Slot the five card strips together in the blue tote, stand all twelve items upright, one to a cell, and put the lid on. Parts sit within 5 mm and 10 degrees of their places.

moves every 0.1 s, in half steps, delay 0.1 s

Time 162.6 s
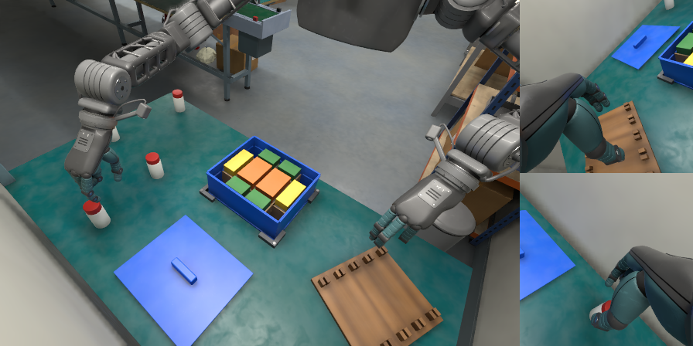C547 R417622345500600501455501411031t515515624i515578625m506543574r490540566e457573451 L573611318500600499583501556070t515496624i524411626m507411626r490460566e674560372

R460538495501520502500
R486536499
hold
hold
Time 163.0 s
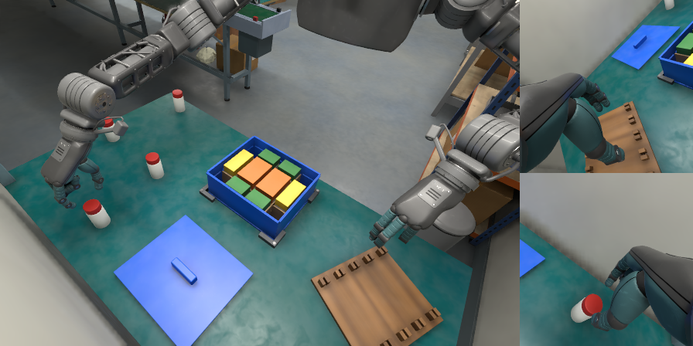C547 R409629345500600502444502417031t515515624i515579625m506543574r490540566e460572446 L573611318500600499583501556070t515496624i524411626m507411626r490460566e674560372

R501500497
hold
hold
R500512500
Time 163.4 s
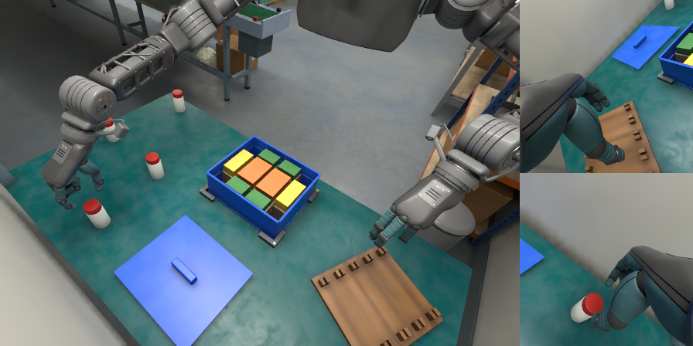C547 R409629345500600501444501417031t515515624i515579625m506543574r490540566e460572446 L573611318500600499583501556070t515496624i524411626m507411626r490460566e674560372

R502528499t500505500i500495500
R502536499
R502532499t500505500i500495500
R500522500t500504500i500495500
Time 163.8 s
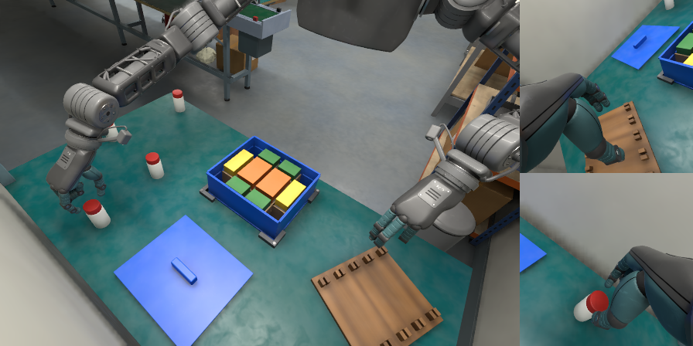C547 R409635345500600501444501417025t515519624i515574625m506543574r490540566e462572444 L573611318500600499583501556070t515496624i524411626m507411626r490460566e674560372

R500512500t500504500i500495500m500500501
Rt500504500i500495500
Rt500504500i500495500
Rt500501500i500499500
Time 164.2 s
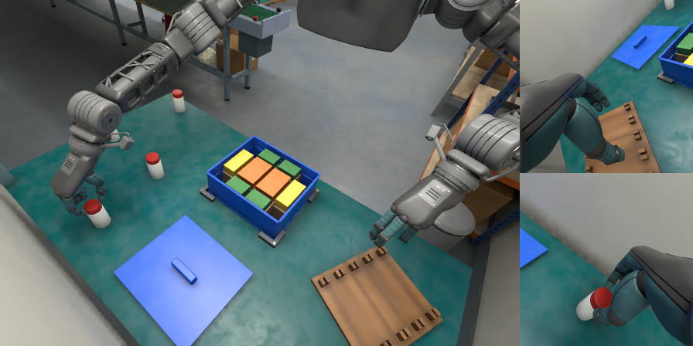C547 R409637344500600501444501417019t515522625i515569626m506543574r490540566e463573443 L573611318500600499583501556070t515496624i524411626m507411626r490460566e674560372

Rt500505499i501495499m500500499r500500499
Rt500509498i501491498m500500497r500500497
Rt500512497i501489497
R500496500m500500497r500500497
R500478500t501512497i501488497m500500497r500500497
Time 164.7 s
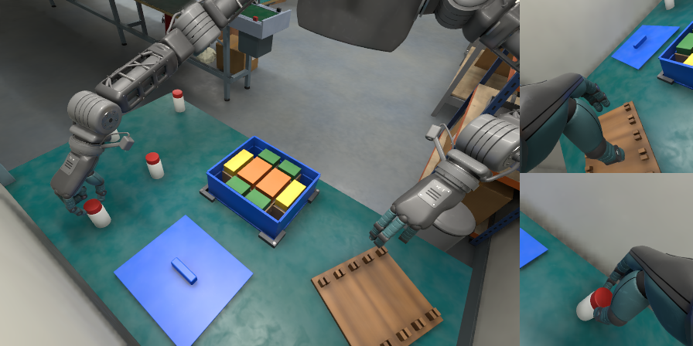C547 R409637345500600501444501417017t515524624i515569625m506543572r490540564e463573444 L573611318500600499583501556070t515496624i524411626m507411626r490460566e674560372

R502454499m500500497r500500497
R509424499t501512498m500500497r500500497
R522404499500496500500
R542402501500492500500m500500497r500501497
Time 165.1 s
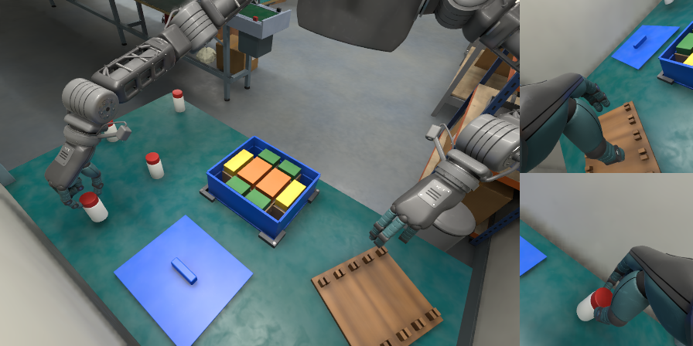C547 R411625344500600501444501417017t515524624i515568625m507543568r490540560e458572448 L573611318500600499583501556070t515496624i524411626m507411626r490460566e674560372

R563414500500488500500e476496530
R584436502500484500500m500500497r500501498
R599456500500482500500
R608478499502480499500m500501498r500501499
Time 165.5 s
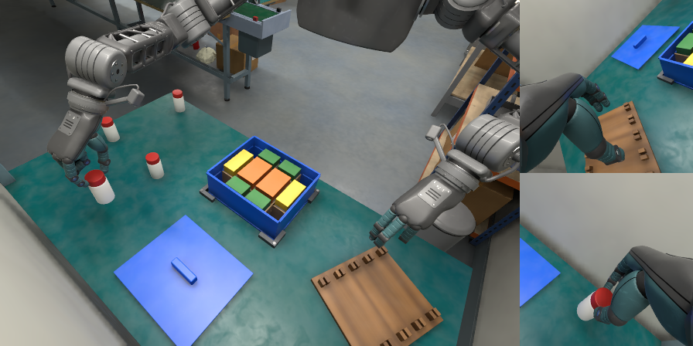C547 R426608345499600501453500412017t515524624i515568625m507543565r490541557e455573454 L573611318500600499583501556070t515496624i524411626m507411626r490460566e674560372

R611490500501478497500
R611498500501478497500
R611500500502480499500m500501499r500501499
R612500497500480500500
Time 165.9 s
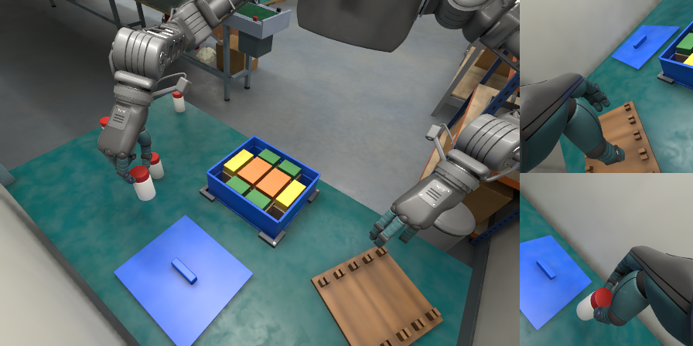C547 R450606345499600501467501406018t515524624i515568625m507544563r490542557e457578456 L573611318500600499583501556070t515496624i524411626m507411626r490460566e674560372

R610500498500480500500
R611502500500478500500e515510489
R611500500502478499500
R611500500501480497500
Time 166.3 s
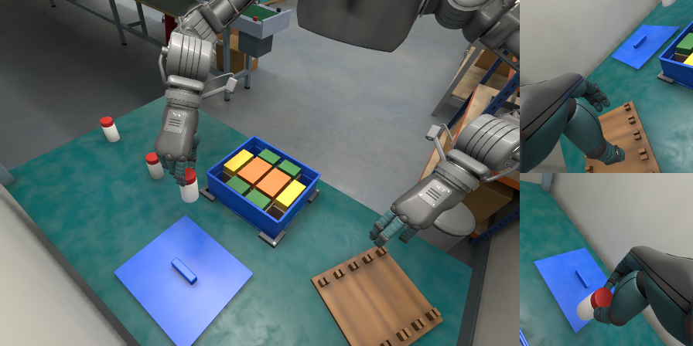C547 R475606345499600501483501402018t515524624i515568625m507545563r490543556e461581453 L573611318500600499583501556070t515496624i524411626m507411626r490460566e674560372

R613500499499480498500
R611502500500480500500
R610502498502480499500
R608502499502480499500
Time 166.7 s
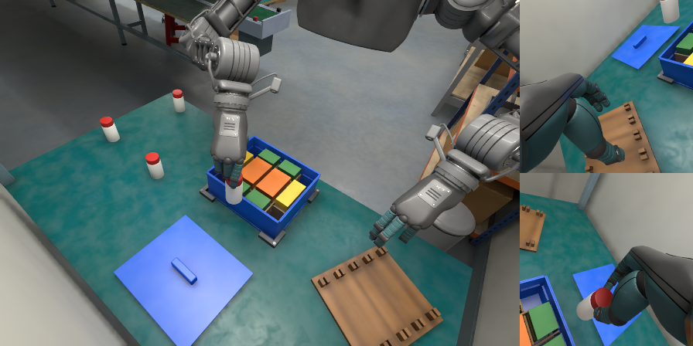C547 R499606345499600501498501400018t515524624i515568625m507545563r490543556e467584448 L573611318500600499583501556070t515496624i524411626m507411626r490460566e674560372

R601508499500480500500
R569524499500486500500
R533536501
R510526501499498498500
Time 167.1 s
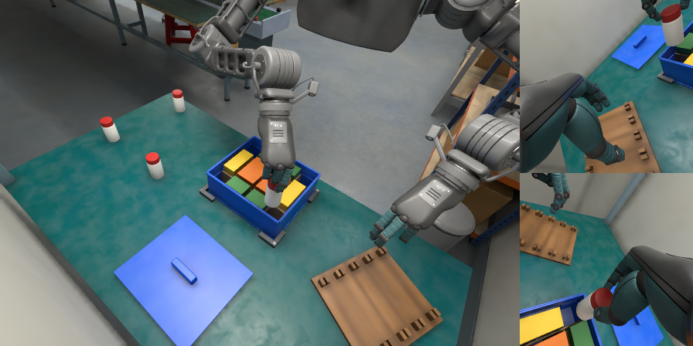C547 R518610344499600501510502400018t515524624i515568625m507545563r490543556e473586445 L573611318500600499583501556070t515496624i524411626m507411626r490460566e674560372

hold
R499500498
hold
R500500500
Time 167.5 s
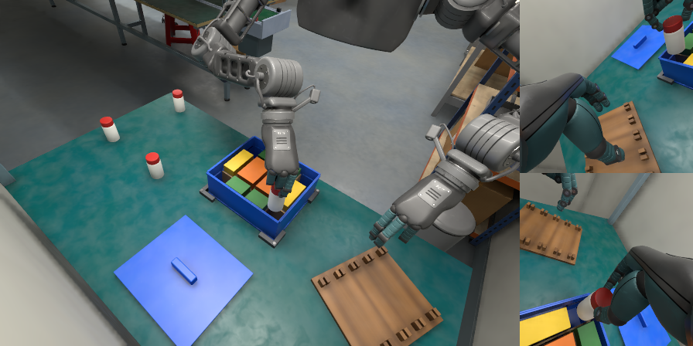C547 R518612345500600501510501401018t515524624i515568625m507545563r490543556e473587445 L573611318500600499583501556070t515496624i524411626m507411626r490460566e674560372

R500506500
R502512499502500499500
R502524499
R502534499e500504504
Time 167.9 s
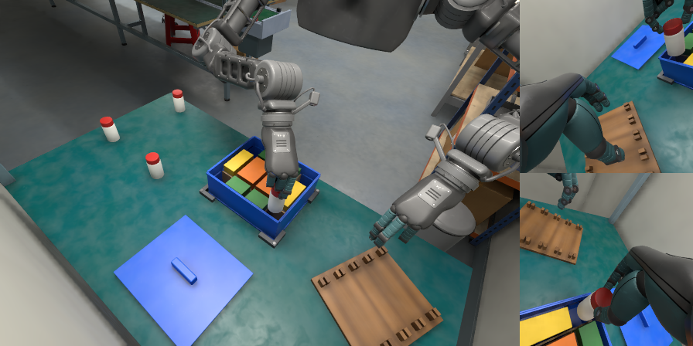C547 R519615344500600502510502401018t515524624i515568625m507545563r490543556e474588445 L573611318500600499583501556070t515496624i524411626m507411626r490460566e674560372

R500540500
R498542501
R498546501
R500546500
